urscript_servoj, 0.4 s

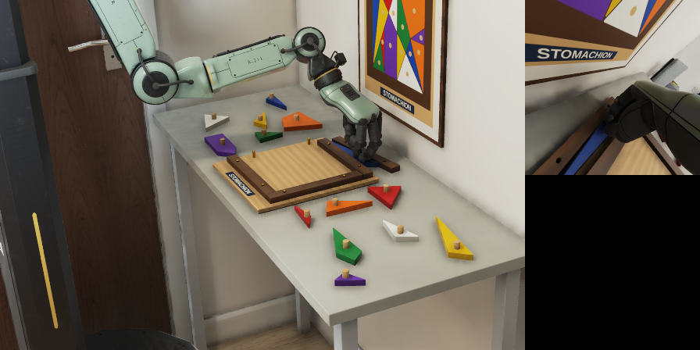R joints 17 12 89 -29 -78 53, 586 -247 31, 1 0 -100, 34 -94 0, 2, tips 20 47 149, 31 67 150, 8 68 150, -13 49 77. Torso joints 704. Base. Camera -394 -1739 834, 40 81 -43, 88 -47 -6
servoj([0.3004, 0.2141, 1.5588, -0.5134, -1.3690, 0.9305])
rq_move(251)
set_thumb([0.020, 0.047, 0.149])
set_index([0.031, 0.067, 0.150])
set_middle([0.008, 0.068, 0.150])
set_ring([-0.013, 0.049, 0.077])
set_torso([0.704])
set_base([0.000, 0.000, 0.0000])

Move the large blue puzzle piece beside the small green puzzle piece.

servoj([0.3002, 0.2152, 1.5624, -0.5122, -1.3761, 0.9272])
rq_move(254)
set_thumb([0.020, 0.055, 0.146])
set_index([0.030, 0.064, 0.149])
set_middle([0.008, 0.066, 0.149])
set_ring([-0.013, 0.049, 0.072])
set_base([0.000, 0.000, 0.0001])
